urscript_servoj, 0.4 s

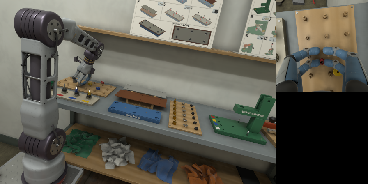R joints 2 -3 111 22 72 -4, 687 76 11, 2 35 -94, 100 -8 -1, 6, tips 18 -12 129, 18 10 129, -18 13 130, -18 -13 130. Torso joints 52. Base. Camera -172 -417 379, 92 14 -36, 21 -97 15
servoj([0.0300, -0.0441, 1.9396, 0.3767, 1.2581, -0.0713])
rq_move(243)
set_thumb([0.018, -0.012, 0.129])
set_index([0.018, 0.010, 0.129])
set_middle([-0.018, 0.013, 0.130])
set_ring([-0.018, -0.013, 0.130])
set_torso([0.052])
set_base([0.000, 0.000, 0.0000])

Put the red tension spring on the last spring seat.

servoj([0.0150, -0.1313, 1.9432, 0.3680, 1.3367, -0.0414])
rq_move(254)
set_thumb([0.018, -0.009, 0.129])
set_index([0.018, 0.008, 0.128])
set_middle([-0.018, 0.007, 0.128])
set_ring([-0.018, -0.007, 0.128])
